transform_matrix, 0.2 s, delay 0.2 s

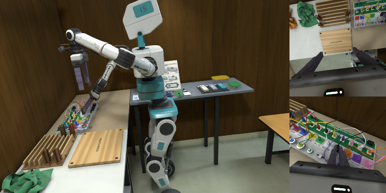R 584 -94 855, 66 24 -72, 34 -94 0, 11. L 409 379 1190, 0 0 -100, 0 -100 0, 128. Base. Camera 100 1493 1481, -1 -94 -34, -99 5 -10
right matrix: 0.673 0.340 0.657 0.584 0.243 -0.940 0.238 -0.094 0.699 -0.001 -0.715 0.855; gripper: 0.011
left matrix: 1.000 0.001 0.001 0.409 0.001 -1.000 -0.001 0.379 0.001 0.001 -1.000 1.190; gripper: 0.128
base: 0.000 0.000 0.000

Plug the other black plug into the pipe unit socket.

right matrix: 0.694 0.336 0.637 0.580 0.249 -0.942 0.226 -0.097 0.676 0.002 -0.737 0.831; gripper: 0.006
left matrix: 1.000 0.001 0.000 0.410 0.001 -1.000 -0.001 0.379 0.000 0.001 -1.000 1.189
